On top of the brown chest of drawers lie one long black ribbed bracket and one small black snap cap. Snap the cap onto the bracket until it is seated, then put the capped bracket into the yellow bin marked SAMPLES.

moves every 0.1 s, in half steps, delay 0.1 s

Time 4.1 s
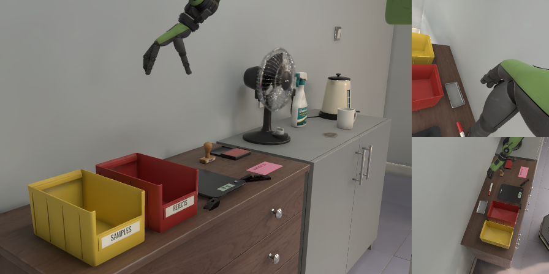C515 R469528563500600500401500488096t515488623i521606624m504606625r487607622e544429566

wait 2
Ri501500500r500489501
Ri502500500m501500500r500458494
Rm502500500r502436467
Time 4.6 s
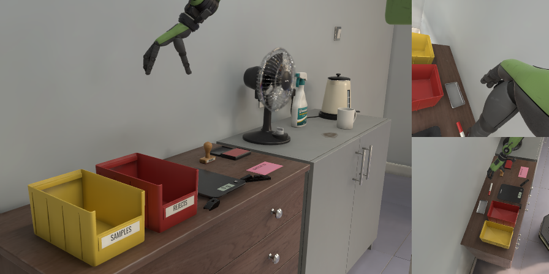C515 R469528563500600500401500488096t515488623i521606624m504606625r487605622e544429566

Rm502500500r503448447
Ri501500500r502476456
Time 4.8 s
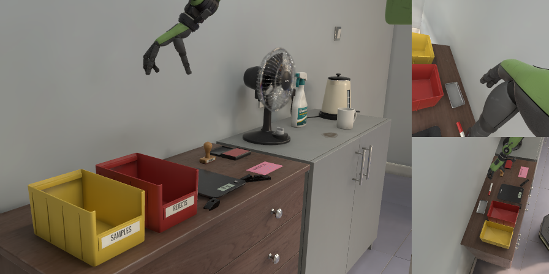C515 R469529563500600500401500488096t515488623i523605624m505606625r488564615e544429566

Rr501496478
Rr500499493
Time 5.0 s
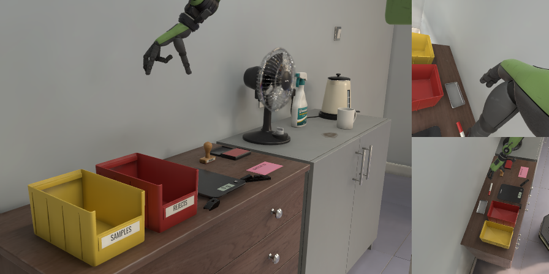C515 R469528563500600500401500488096t515488623i523606624m506606625r490540575e544429566

Rt500501500i500499500m500499500r500500495
R512506498498502502500t500509501i500488501m500491500
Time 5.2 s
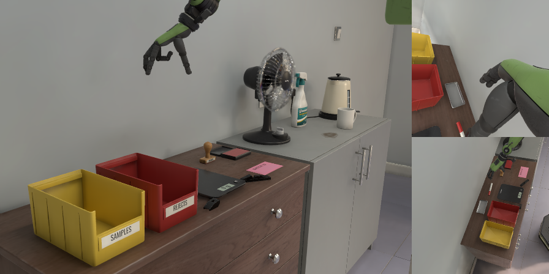C515 R469528563500600500401500488096t515488623i524605624m506606625r490539569e544429566

R531514492496506509500t500511501i500485501m500488500
R556526486493512516500t500515501i500487500m500488500
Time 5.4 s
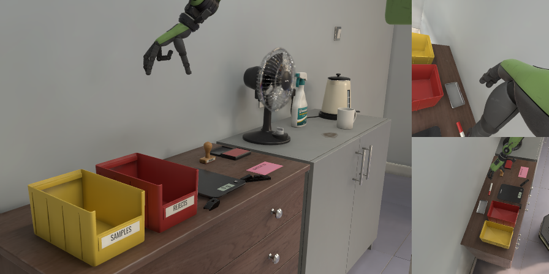C515 R470529563499600500401499488096t515490623i524602625m506604625r490540567e545429567

R580536480490516520500t500512500i500488500m500488500
R592542473488520521500t500513500i500488500m500488500
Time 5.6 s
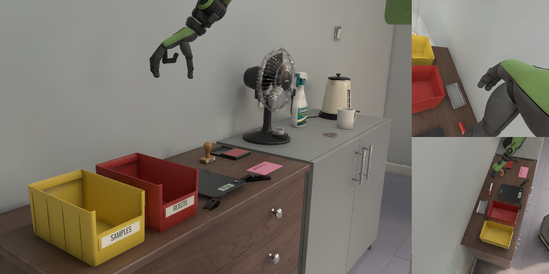C515 R475531562494600498401494492079t515499624i524591625m506595625r490540566e551431572

R591542467488522521500t500514500i500487500m500488500
R582540463489522518500t500513500i500489500m500488500
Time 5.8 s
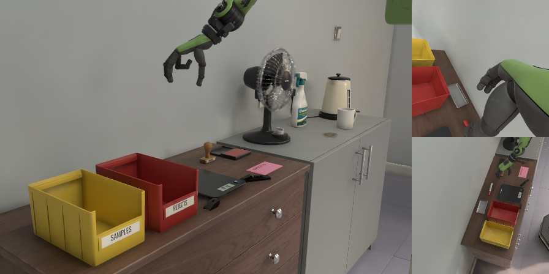C515 R486537558484598493401484502060t515509624i524582625m506586625r490540566e569445584

R571536459493522516500t500510500i500495500m500489500
R562536455495524513500t500502500i500496500m500495500
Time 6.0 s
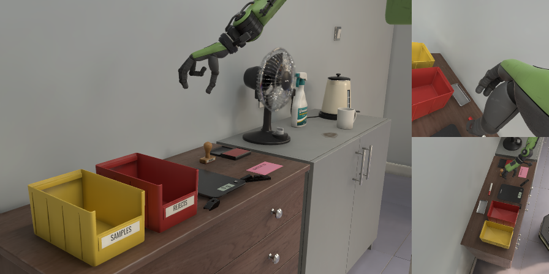C515 R493540555478597492403479508048t515515624i524576625m506581625r490540566e575451587

R553536450494524509500t500502500m500496500
R545534448493524506500
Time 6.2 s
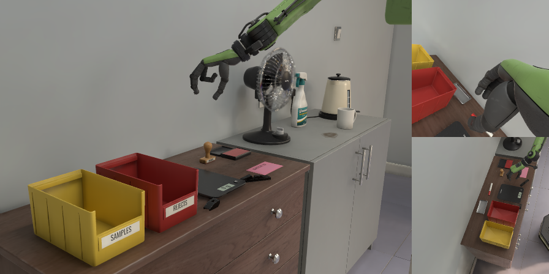C515 R499543551473596492405474517040t515519624i524574625m506575625r490540566e588467588

R533534442494524501500t501509498i500495499m500495498r500500498
R520534437495524497500t500502500i500499500m500499500r500500499
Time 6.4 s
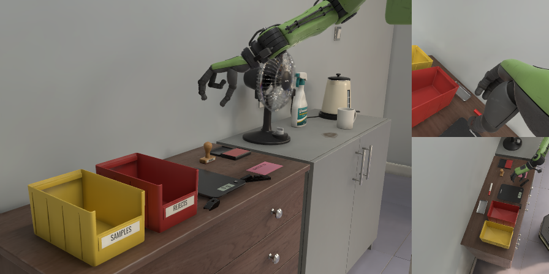C515 R504547546470595492407473526039t515519624i524573625m506574625r490540566e599485584

R510532431494524489500i500501500
R501524426491524484500r500500501
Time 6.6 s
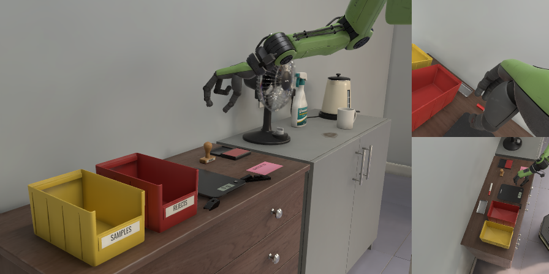C515 R506550539470595493410474534032t516524623i524570625m506571624r490540565e606503573

R495510425489522478500
R491492435490520473500
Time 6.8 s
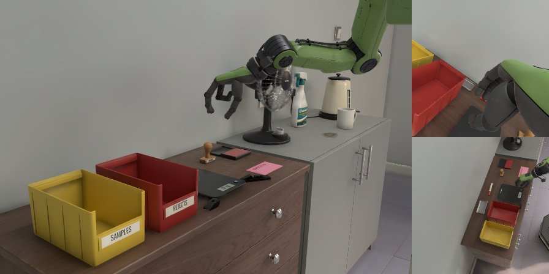C515 R506553532475596493412480543036t515522624i524572625m506572625r490540565e607518559

R490474453492520473500
R492462473495518476500
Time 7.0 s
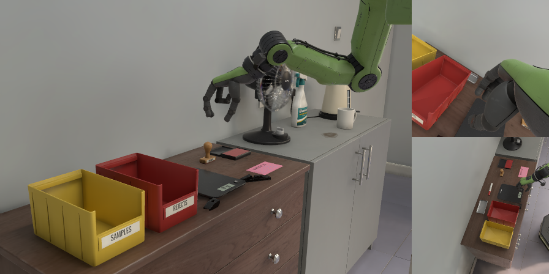C515 R506552525483598491414490550036t515522624i524573625m506572625r490540566e601528546

R496462489498514482500
R500470498500510488500
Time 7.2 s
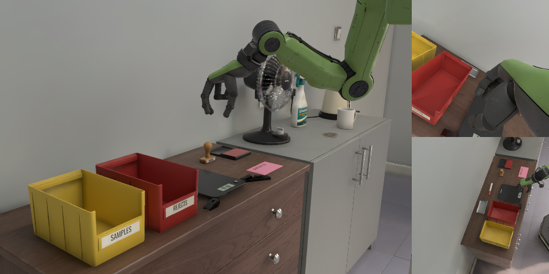C515 R505549521491599489417498556036t515522624i524573625m506572625r490540566e594531539

hold
hold
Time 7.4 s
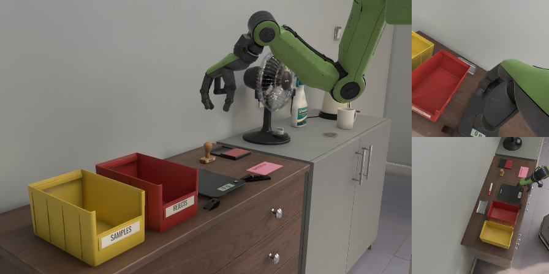C515 R505545521495599489419502559036t515522624i524573625m506572625r490540566e589532537

R500500500
hold
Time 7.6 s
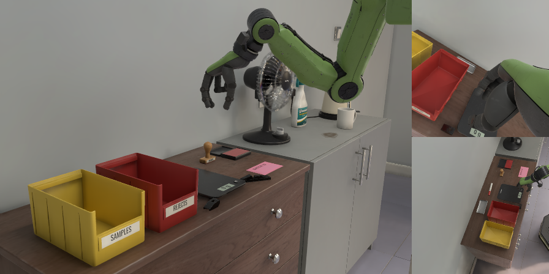C515 R505545521495599489420503559036t515522624i524573625m506572625r490540566e588532537

R500502500
R500508500e502508500
R500516500e500518500
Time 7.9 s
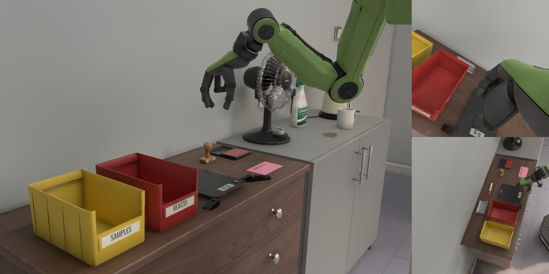C515 R505545521495599489420503559036t515522624i524573625m506572625r490540566e588532537

R500526500e500528500
R500536500e500536500
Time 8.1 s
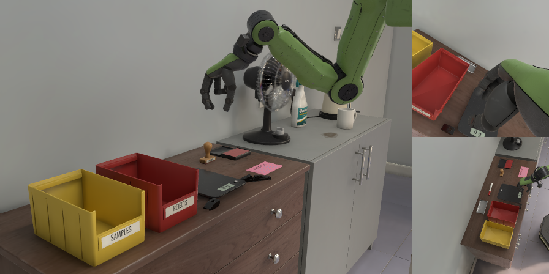C515 R505547521495599489420503559036t515522624i524573625m506572625r490540566e588533537

R500546500e504542499
R500554498e506544499
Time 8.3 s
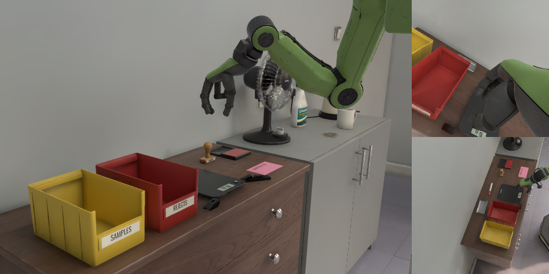C515 R505550521495599489420503559036t515522624i524573625m506572625r490540566e588537537

R500552498e506544499
R502548498e504544499
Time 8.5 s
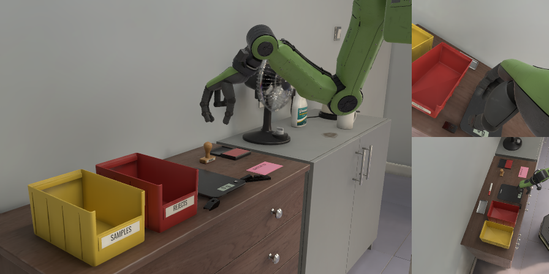C515 R505556521496599489420503559036t515522624i524573625m506572625r490540566e589542537

R500544500e500544500
R500542500e500544500
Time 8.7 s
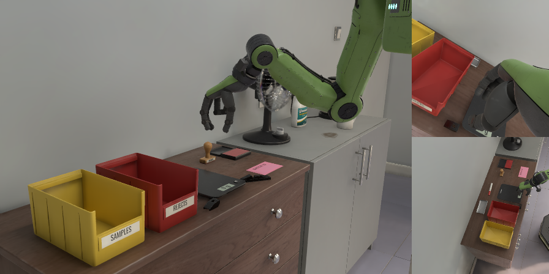C515 R505561521495599489419503559036t515522624i524573625m506572625r490540566e589546537

R500542500e500544500
R500544498e500544500
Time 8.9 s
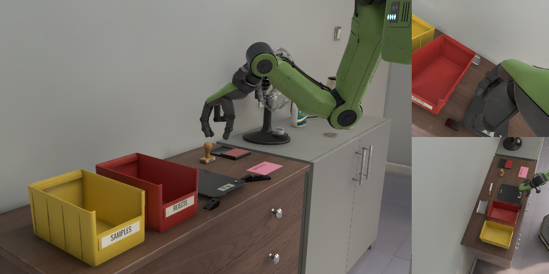C515 R505566521495599489420503559036t515522624i524573625m506572625r490540566e589551537

R500546498e502546500
R500546498e500544500
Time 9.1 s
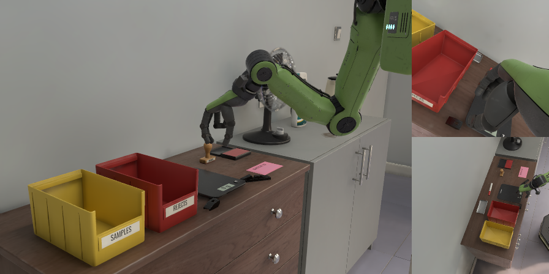C515 R505570521495599489420503559036t515522624i524573625m506572625r490540566e589556537

R500546500e502544500
R500542500e500544500
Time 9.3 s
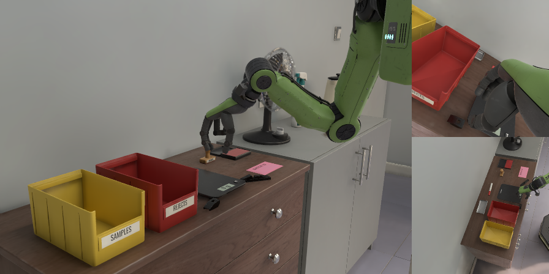C515 R505575521495599489419503559036t515522624i524573625m506572625r490540566e589561537

R500542500e500544500
R500542498e500544500
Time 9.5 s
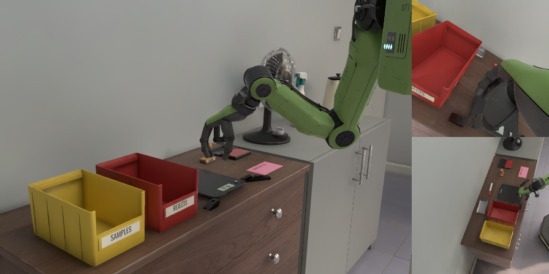C515 R505580521495599489420503559036t515522624i524573625m506572625r490540566e589565537

R500542498e500544500
R500544498e500544500
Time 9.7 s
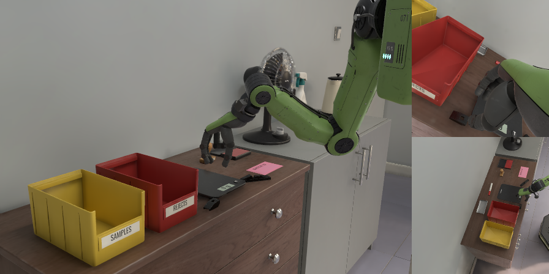C515 R505585521495599489420503559036t515522624i524573625m506572625r490540566e589572537

R500546500e502544500
R500546500e502544500
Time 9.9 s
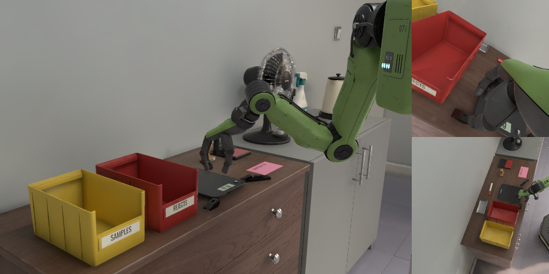C515 R505589521495599489420503559036t515522624i524573625m506572625r490540566e589575537

R500544500e500544500
R500544498e500544500
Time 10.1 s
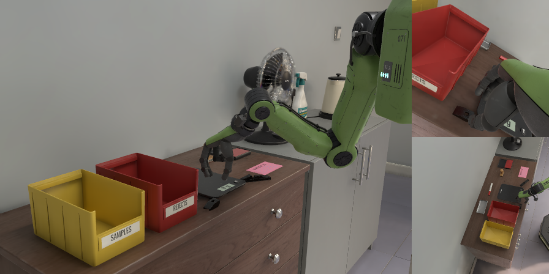C515 R505595521495599489420503559036t515522624i524573625m506572625r490540566e589582537

R500538498e498544500
R500532498e494542499
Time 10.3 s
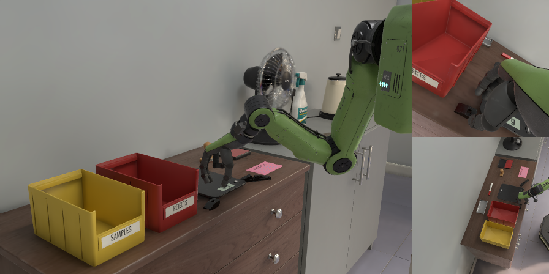C515 R505598521495599489420503559036t515522624i524573625m506572625r490540566e589584537

R500522500e494532501
R500512500e498516500
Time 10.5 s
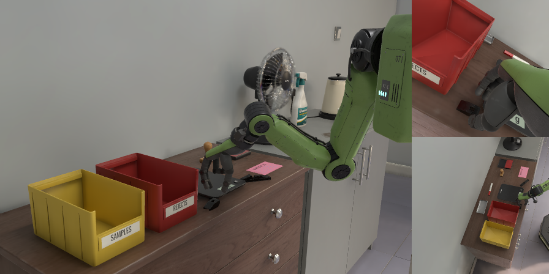C515 R505602521495599489420503559036t515522624i524573625m506572625r490540566e588588537

hold
hold
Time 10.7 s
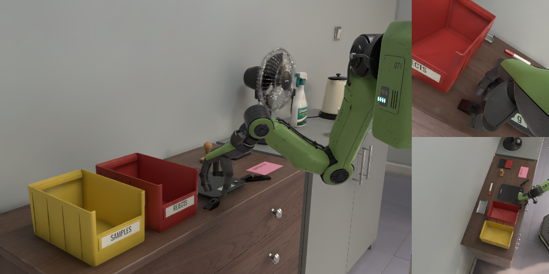C515 R505603521495599489420502559036t515522624i524573625m506572625r490540566e588591537

R496506503
R491512506
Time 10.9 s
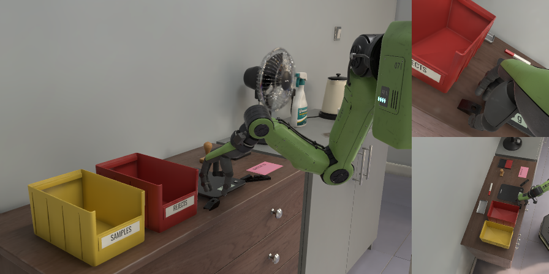C515 R505603521495599489420502559036t515522624i524573625m506572625r490540566e588590537

R491520506
R493526506
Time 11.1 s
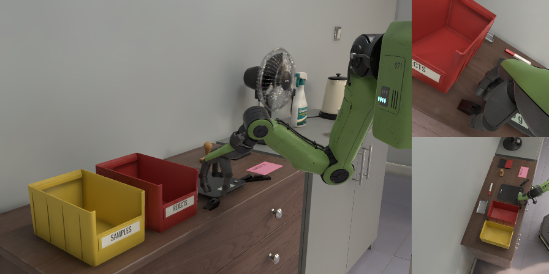C515 R504604521495599490420503560036t515522624i524573625m506572625r490540566e588590537

R496530503
R498530500498500498500
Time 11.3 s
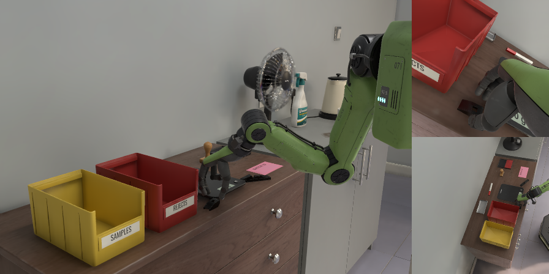C515 R503608522496599489420503559036t515522624i524573625m506572625r490540566e589591537

R500526500
R500520500
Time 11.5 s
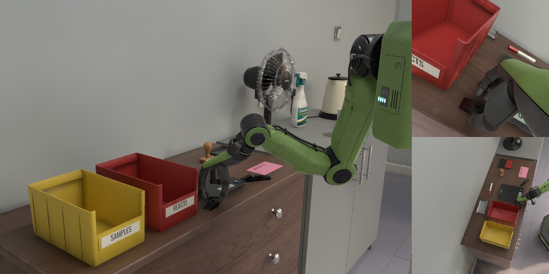C515 R503610522496599489420504559036t515522624i524573625m506572625r490540566e590591536

hold
hold
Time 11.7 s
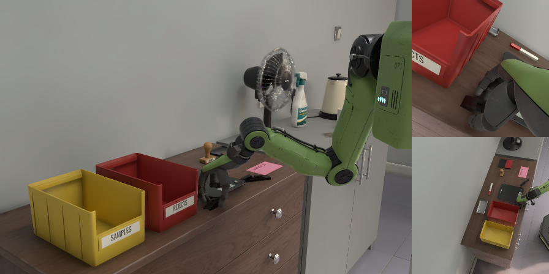C515 R503612522496599488420504559036t515522624i524573625m506572625r490540566e591591536

R500500500
hold
Rt500505500i500496500m500496500
Rm500495500
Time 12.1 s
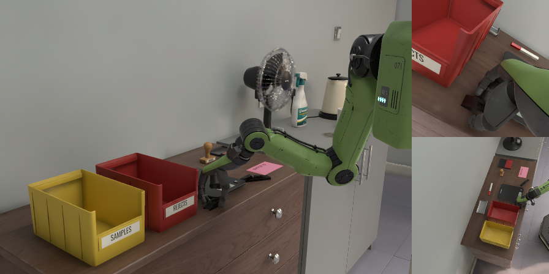C515 R503613522496599488420504559036t515522624i524573625m506572625r490540566e591591536

Rt500505500i500496500m500495500
Rt500504500i500496500m500495500
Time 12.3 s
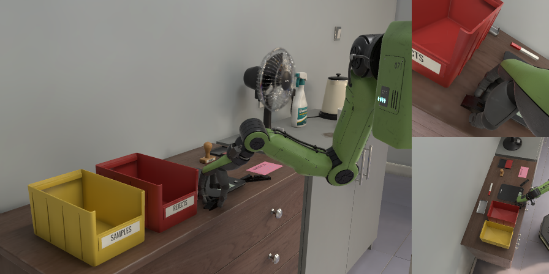C515 R503613522496599488420504559029t515526624i524569625m506569625r490540566e591591536

Rt500504500i500496500m500495500
Rt500504500i500496500m500495500
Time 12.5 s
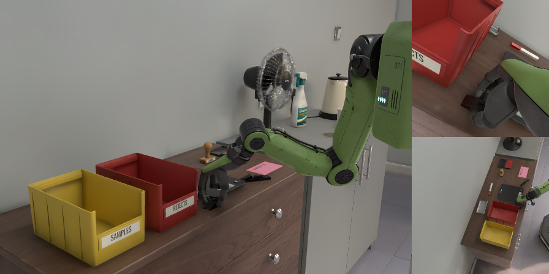C515 R503613522496599488420504559024t515528624i524567625m506566625r490540566e591591536

Rt500504500i500496500m500495500
Rt500499500i500495500m500499500
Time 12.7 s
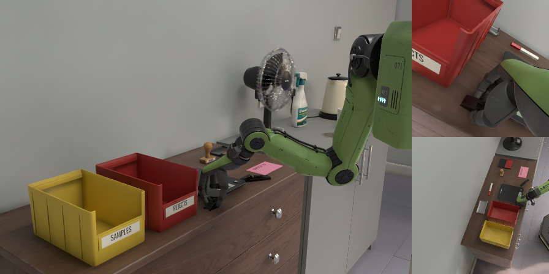C515 R503613522496599488420504559021t515529625i524565625m506564626r490540566e591591536

Rt500504499i500499500m500498499
Rt501514496i499495498m500494497r500500498
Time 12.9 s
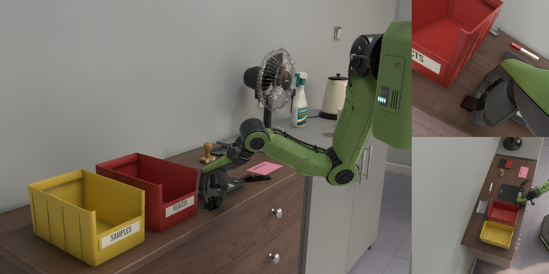C515 R503613522496599488420504559020t515528625i524563626m506563626r490540566e591591536

Rt502524492i499492497m500490495r500500497
Rt502525491i498489496m500488495
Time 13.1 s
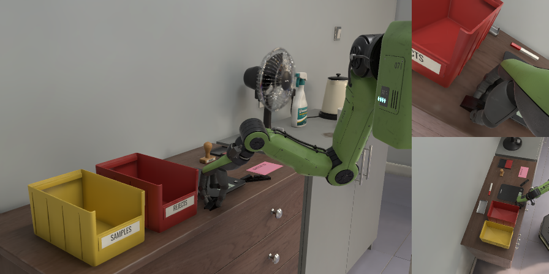C515 R503613522496599488420504559018t515530624i524564625m506562625r490540565e591591536

Rr500500497
Rr500500497
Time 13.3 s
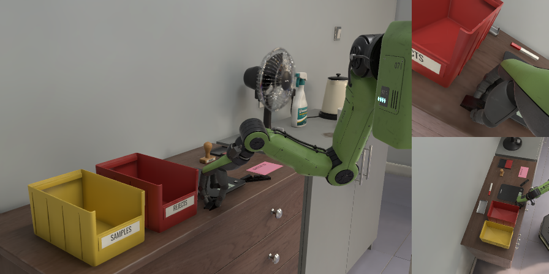C515 R503613522496599488420504559017t516531624i523563625m507562625r490540563e591591536

hold
Rr500501497
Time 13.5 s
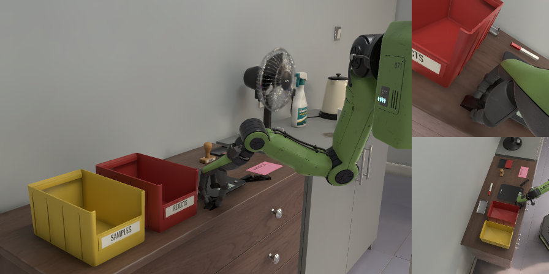C515 R503613522496599488420504559017t516531624i523563625m507562625r490540561e591591536

hold
hold
R500494500r500501497e502494500
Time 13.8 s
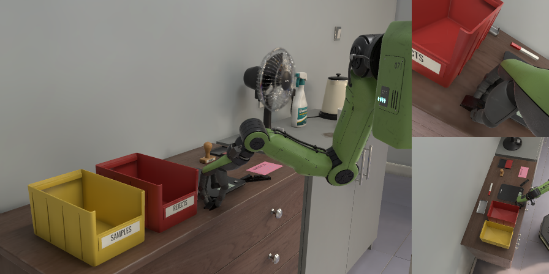C515 R503613522496599488420504559017t516531624i523563625m507562625r490541559e591591536

R500482500e502482500
R500468500e502468500
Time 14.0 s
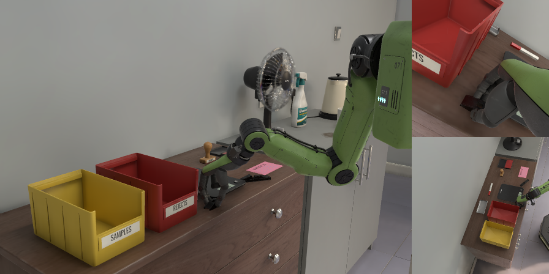C515 R503612522496599488420504559017t516531624i523563625m507562625r490541558e591591536

R500458500r500501499e500460500
R500448500e496456501
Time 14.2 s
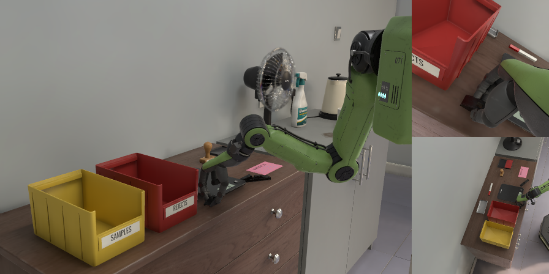C515 R503609522496599488420504559017t516531624i523563625m507562625r490542556e591588536

R500446500e496456501
R500452500e498456500
